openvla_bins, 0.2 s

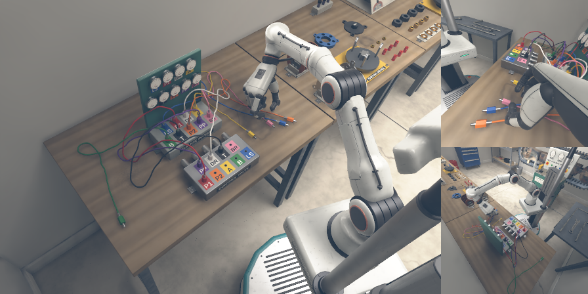R 185 -128 1339, 23 78 58, -73 53 -43, 19, tips 24 38 155, 24 96 156, 9 62 105, -14 57 94, -31 55 84. Base. Camera 1059, 5 -57 -82

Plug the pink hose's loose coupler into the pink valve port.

128 130 131 127 130 127 37 128 128 128 128 128 128 128 128 128 128 128 128 128 128 128 128 128 128
